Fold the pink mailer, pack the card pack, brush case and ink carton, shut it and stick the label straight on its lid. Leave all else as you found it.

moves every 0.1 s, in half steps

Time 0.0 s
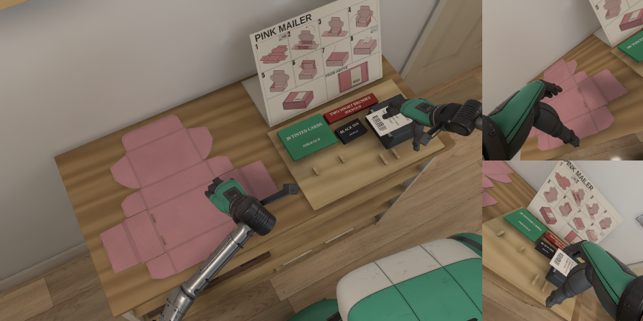C564 R610758402500600500446500584096t515488623i521606624m504606625r487607622l472604602e674676323 L500760348500600499554499416096t515512623i521394624m504394625r487393622l472396602e461737264

hold
B502504499
B507513497
B514526493
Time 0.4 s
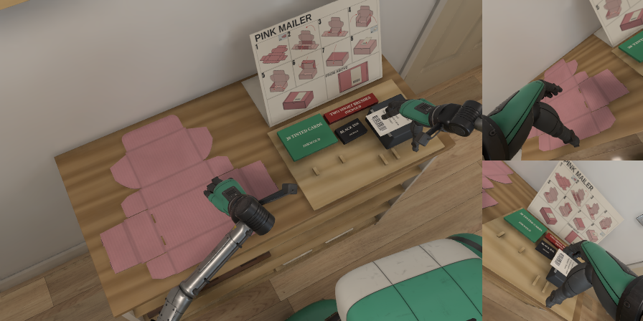C564 R608758402499600500447499585096t515488623i521606624m504606625r487607622l472604602e672676323 L498760348500600499553500415096t515512623i521394624m504394625r487393622l472396602e459737264

B520538490
B525548487
B529554485
B531557484
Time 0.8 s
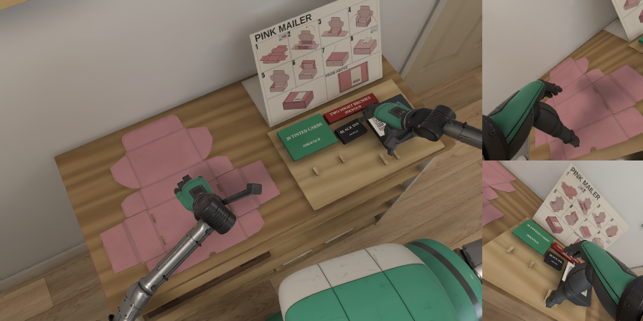C564 R590758399500600500450500587096t515488623i521606624m504606625r487607622l472604602e654676318 L478760349500600499550499413096t515512623i521394624m504394625r487393622l472396602e439737266

B530556485
B528552486
B524545488
B518535490
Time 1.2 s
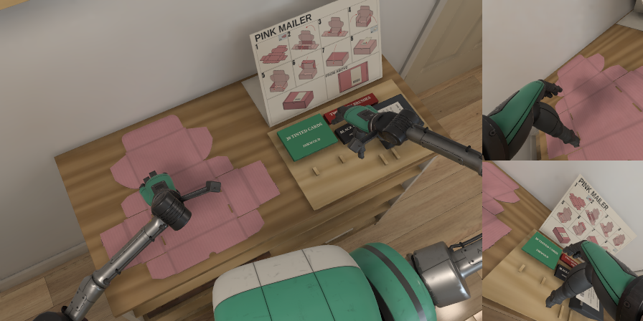C564 R572758396500600500453500588096t515488623i521606624m504606625r487607622l472604602e633676313 L458761351501600499547499412096t515512623i521394624m504394625r487393622l472396602e415737270

B511522494
hold
hold
hold
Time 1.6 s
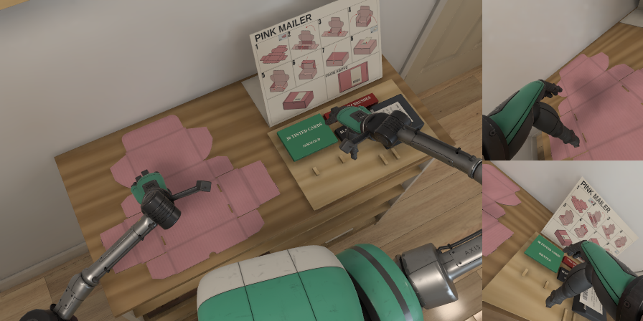C564 R570758396500600500454500589096t515488623i521606624m504606625r487607622l472604602e627676312 L456760352500600499546499411096t515512623i521394624m504394625r487393622l472396602e409737271

hold
hold
B500500500
E506510
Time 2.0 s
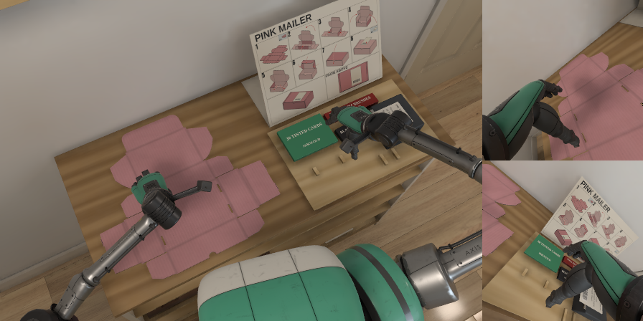C564 R570758396500600500454500589096t515488623i521606624m504606625r487607622l472604602e627676312 L455761352501600499546499411096t515512623i521394624m504394625r487393622l472396602e410737271

E521535
E539564
E551584
L498500499 E549581
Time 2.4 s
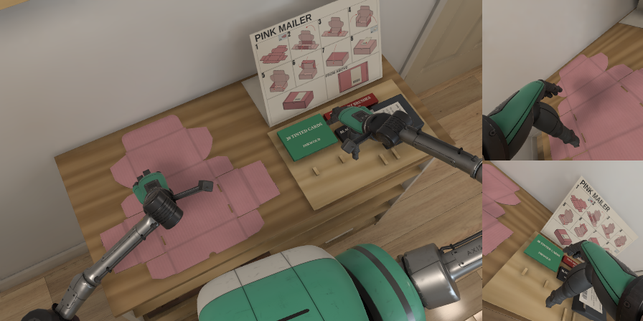C564 R570758396500600500454500589096t515488623i521606624m504606625r487607622l472604602e627676312 L456760352500600499546499411096t515512623i521394624m504394625r487393622l472396602e410737271

E534557
hold
hold
hold
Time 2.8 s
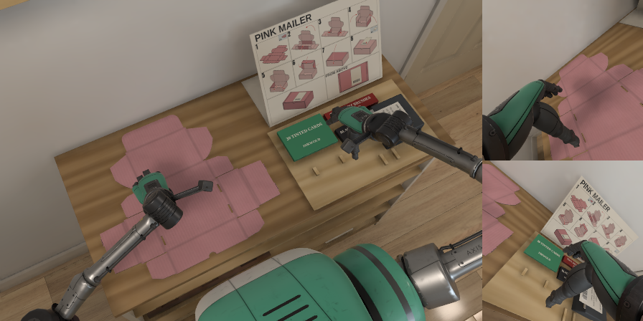C564 R570758396500600500454500589096t515488623i521606624m504606625r487607622l472604602e627676312 L456760352500600499546499411096t515512623i521394624m504394625r487393622l472396602e410737271

hold
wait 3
Ri499500500m500493500r500499500
Ri497500500m500467494r500480501l501492504
Ri495500500m501445473r501448487l503463506
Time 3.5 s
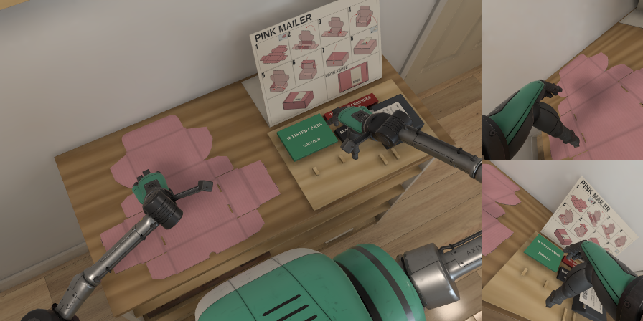C564 R570758396500600500454500589092t515488623i519606624m504583623r487593623l472599605e627676312 L456760352500600499546499411096t515512623i521394624m504394625r487393622l472396602e410737271

Ri495500500m502450457r502438457l507439486
Rm502473461r502459447l506447460
Rr502486461l504474456
Rm500498493r501499487l500496474
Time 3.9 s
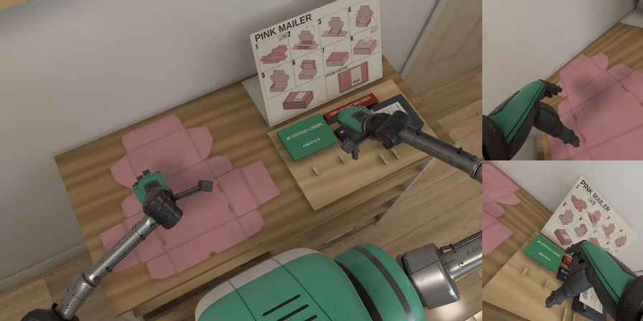C564 R570758396500600500454500589072t515488623i515605624m506544579r490540569l479538567e627676312 L456760352500600499546499411096t515512623i521394624m504394625r487393622l472396602e410737271

Rm500499494r500500498l500500492
Rr500500498l501500498
Rr500500497l501501496
Rl500501497
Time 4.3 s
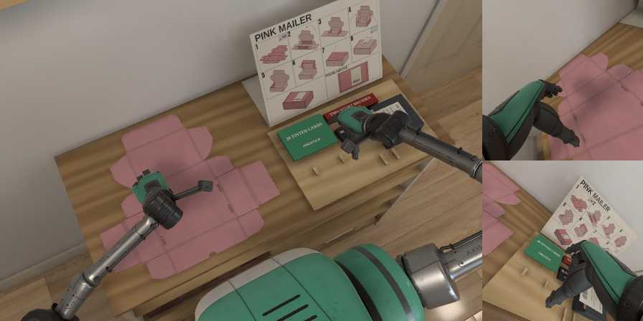C564 R570758396500600500454500589072t515488623i515605624m506543574r490540567l479539561e627676312 L456760352500600499546499411096t515512623i521394624m504394625r487393622l472396602e410737271

Rl500500498
R489504499500494500500t500504501i500490502l500500499 L501504498500506500500
R462514498501480503500t500510501i500484501 L501516498500522500500
R437524498501466503500t500511501i500484497 L500528496500536500500
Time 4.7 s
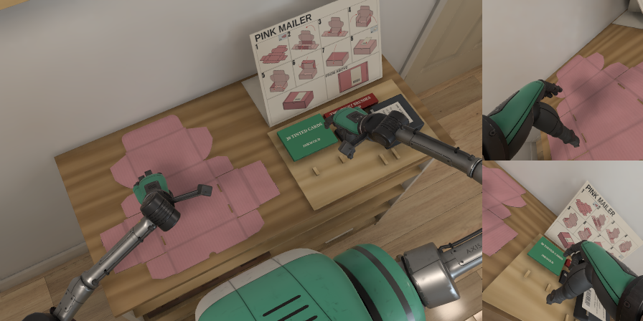C564 R565760396499600501446499584058t515495624i515592625m506543574r490540566l479539560e628679314 L456762352500600499537499407096t515512623i521394624m504394625r487393622l472396602e409737270

R426528499502458505500t500511500i500488491 L500534496500542500500
R426528499502458505500t500511495i501489483 L500534496500542500500
R426528499502458505500t500512488i501490487 L500532496500542500500
R426528499503458504500t500512483i500497492 L498532495500540500500
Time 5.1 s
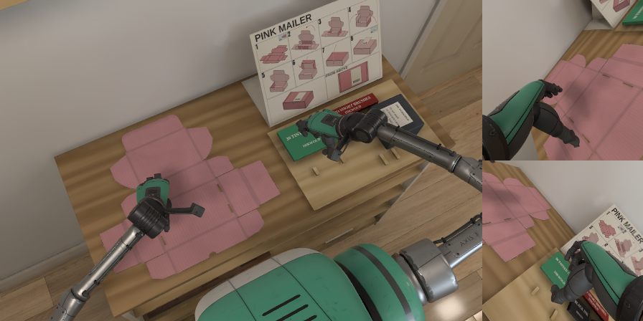C564 R550766396496600501424497565035t516511617i516577609m506543574r490540566l479539560e631695324 L456769351500600499508499400096t515512623i521394624m504394625r487393622l472396602e406739262

R430526499503460504500t500509487i500497498 L498532495501540498500
R436526502502464505500t499503497i500497499e481680535 L500532496501540498500
R434528501502464505500t500509500i502489497m500500498r500501498l500500498e457676534 L500530496502540501500
R425528501502460505500t501503498i500499500m500500501r500501500l500499500 L501532494500540500500
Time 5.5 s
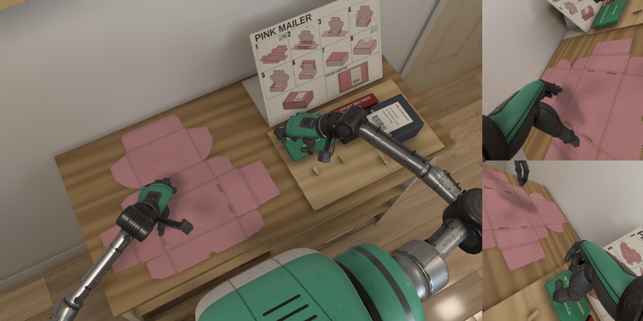C564 R536772396493600500410494542022t515520609i517570606m506543573r490540565l479539559e627728332 L456776350499600500480500402096t515512623i521394624m504394625r487393622l472396602e405740256

R421528499503458504500t501506497i501495499m500500499r500500499l500500499 L498534495500540500500
R421528499503458504500t501512495i501490497m500500497r500500497l500501498 L498532495501542498500
R424528498502458505500t500498500i499503501m500500501r500500501l500500501 L498534495500542500500e498498492
R426528499502458505500m500500502 L501534494500542500500
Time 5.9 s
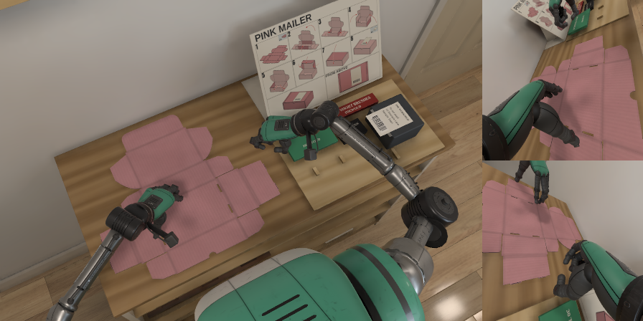C564 R520778396490600499401491513016t516525606i517568607m506543573r490540565l478539559e612746340 L456783349500600500453500412096t515512623i521394624m504394625r487393622l472396602e404740254

R428528500502460505500t500492501r500500502l500500501 L500534496500542500500
R426528499503460504500l501500500 L500536496500540500500
R426528499503460504500i500501500 L499538497500528500500
R426528499502458505500 L501542498500514500500
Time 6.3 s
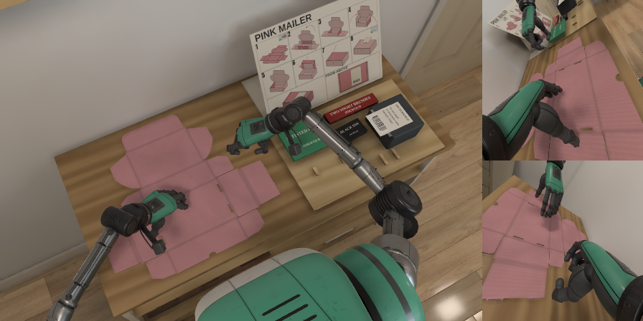C564 R505784396489599497402488485024t516519606i516574608m506543574r490540566l479539559e595752346 L456790348500600500434500425096t515512623i521394624m504394625r487393622l472396602e405742254

R430530499502458505500 L501546498500506500500
R437532498503462504500 L501544498
R453536500501474503500 L500526500
R470538500502488501500
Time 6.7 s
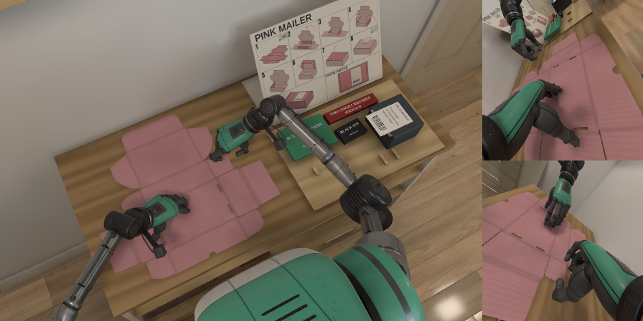C564 R494791396487599494408486463024t516519606i516574608m506543574r490540566l479539559e578753351 L456797348500600500432500426096t515512623i521394624m504394625r487393622l472396602e406745254

R488544501500496500500 L499504497
R497542501
R500528500
R500510500
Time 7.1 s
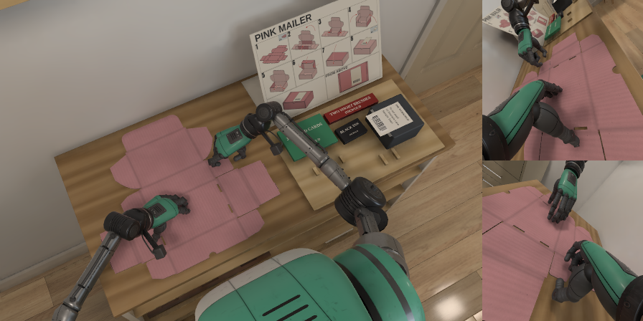C564 R493797396487599494409486462024t516519606i516574608m506543574r490540566l479539559e575755350 L456797348501600501432501426096t515512623i521394624m504394625r487393622l472396602e406745254

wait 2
Lm500500501
L500508500
L500514500
L498520499
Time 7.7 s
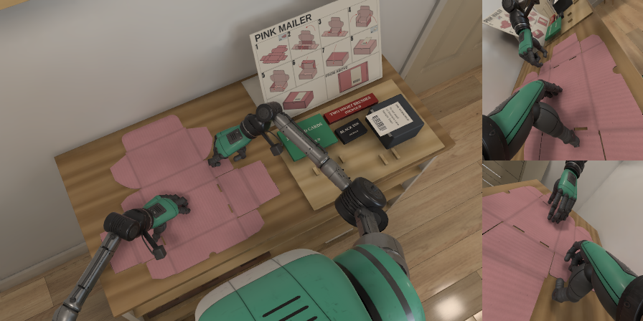C564 R493797396487599495409486462024t516519606i516574608m506543574r490540566l479539559e575755350 L457797348501600502432502426096t515512623i521394624m504395625r487393622l472396602e406745254

L499526497
L499530497
L499532497
Lm500498501
L497532496t500498501
Lm500497502
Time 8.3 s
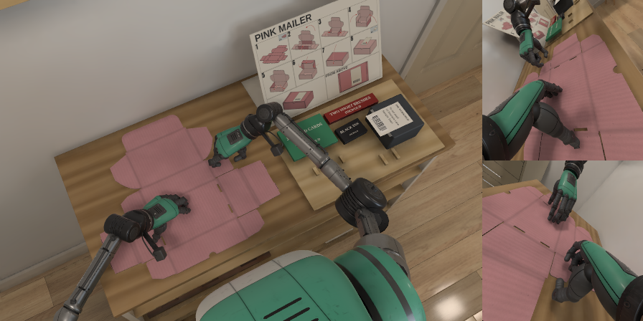C564 R493797395487599495409486462024t516519606i516574608m506543574r490540566l479539559e575755350 L457797348501600503433503426096t515514622i521394624m504395625r487393622l472396602e406746253

Lt500497501m499496502
hold
R498504504 L497534496t500496501
R497510505 L497538496m499495501
R497514505
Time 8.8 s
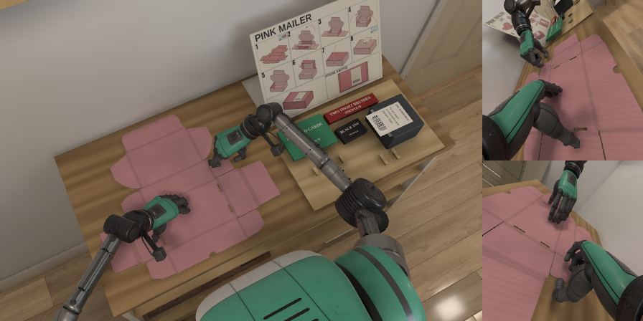C564 R493798395487599495409486462024t516519606i516574608m506543574r490540566l479539559e575756350 L457797348501600504433504426096t515514622i521394624m504395625r487393622l472396602e406746253

R495514504
R495514504 Lt501495502
R494516506 Lm499494501
R496516507 Lt501494502
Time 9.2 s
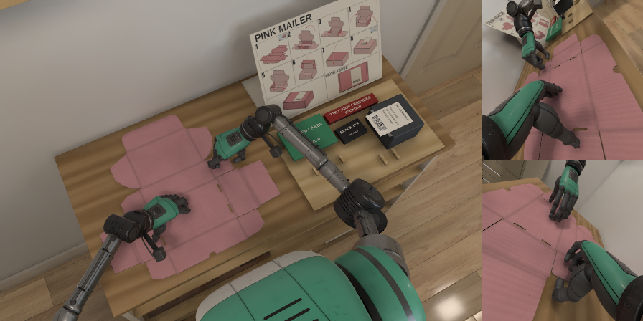C564 R492800396487599495409486462024t516519606i516574608m506543574r490540566l479539559e574756349 L457797348501600504433504426096t515514623i521394624m504395625r487393622l472396602e406746253

R497514505 Lm498494501
R497514505
R498504504 Lm498494501
Lm498494501
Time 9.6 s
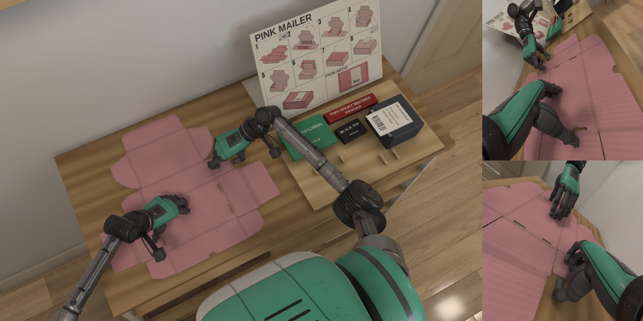C564 R492801396487599495409487462024t516520606i516574608m506543574r490540566l479539559e573756349 L457797348501600504432504426096t515513623i521394624m504394625r487393622l472396602e406746253

hold
R499504506 Lt501494502m499493501
hold
hold
R496504507t500499501 Lm498493500
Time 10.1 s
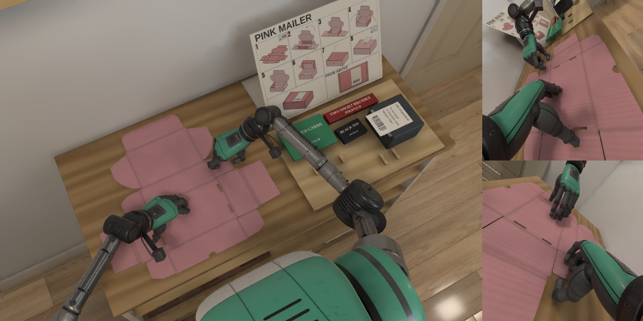C564 R492801396487599495409486462024t517520606i516574608m506543574r490540566l479539559e574756349 L456797348501600504432504426096t515512623i521394624m504394626r487393622l472396602e406746253

R493504505499500502500
R489504503
R487506500 Lm498492500
R485506499
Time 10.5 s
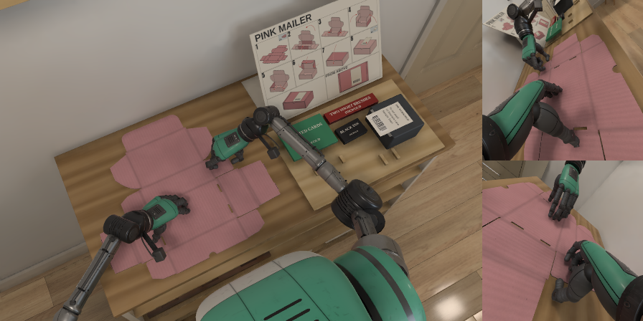C564 R491801395487599495409486462025t516519607i516574608m506543574r490540566l479539559e573756349 L456797348501600504432504426096t515512623i521394624m504394626r487393622l472396602e406745253

R484504496
R488498498
R489490499
R488476498t500503499
